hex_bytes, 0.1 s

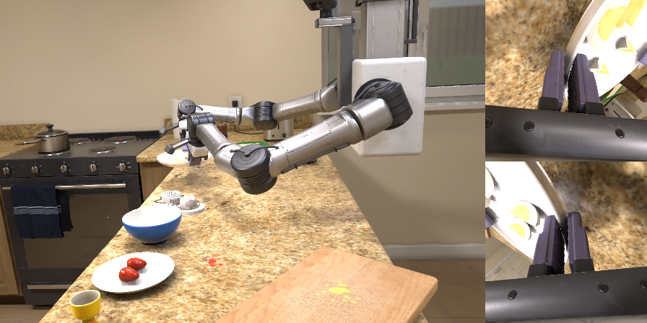R -233 332 1593, 4 80 -59, -5 60 80, 9. L -184 331 1391, -24 80 55, -32 -60 73, 9. Base. Camera 442, -1 24 97, 100 5 0

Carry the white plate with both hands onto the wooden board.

7C678A847800800800FF87FC796798800800800FF9800800800
